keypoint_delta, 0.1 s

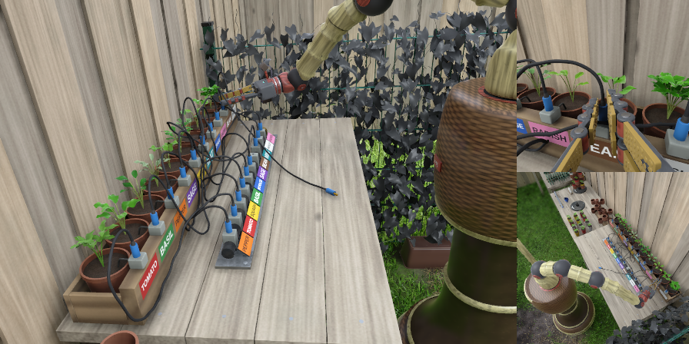R -151 437 1439, -96 16 -22, -22 -2 97, 12. Base. Camera 579, -3 45 89, 100 7 0

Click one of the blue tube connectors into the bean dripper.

R501519493501516513506517489 B500500500
